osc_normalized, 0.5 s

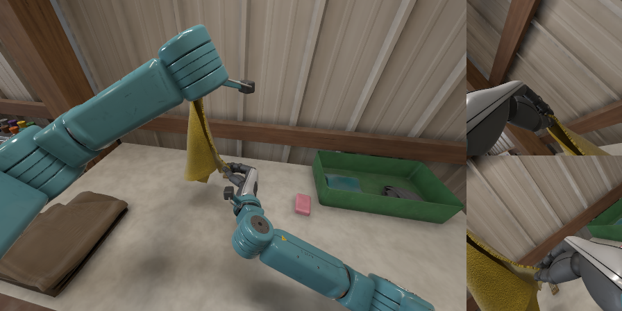R 553 -2 221, 76 63 -18, 64 -76 4, 0, tips 16 39 126, 21 54 126, 4 49 125. L 603 75 446, 60 18 -78, -76 -18 -62, 0, tips 14 -38 125, 23 -51 126, 4 -52 126. Base. Head -2 38. Camera 151 -3 585, 79 -3 -62, -3 -100 0

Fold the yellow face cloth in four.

[-0.071, -0.187, 0.060, -0.313, 0.199, 0.228, 1.00, 0.000, 0.000, 0.000, 0.000, 0.000, 0.000, 0.000, 0.000, 0.000, -0.123, 0.066, -0.068, -0.100, 0.052, -0.211, 1.00, 0.000, 0.000, 0.000, 0.000, 0.000, 0.000, 0.000, 0.000, 0.000, 0.000, 0.000, 0.000, 0.000, 0.000]
